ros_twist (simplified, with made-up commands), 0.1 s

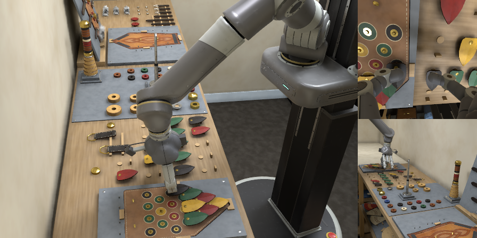R 577 160 47, -17 -7 -98, -21 -97 11, 46, tips 0 -39 165, 30 124 157, 0 31 160, -30 119 162. Base. Camera 863 954 861, -30 -75 -59, -93 36 2

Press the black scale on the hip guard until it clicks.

twist: {linear: {x: -0.144, y: -0.175, z: 0.013}, angular: {x: 0.00, y: 0.00, z: 0.00}}
gripper: {position: 0.045}
thumb: {thumb_x: 0.000, thumb_y: 0.061, thumb_z: -0.060}
index: {index_x: 0.000, index_y: 0.000, index_z: 0.000}
middle: {middle_x: 0.000, middle_y: 0.000, middle_z: 0.000}
ring: {ring_x: 0.000, ring_y: 0.000, ring_z: 0.000}
cmd_vel: {linear: {x: 0.000, y: 0.000}, angular: {z: 0.00}}
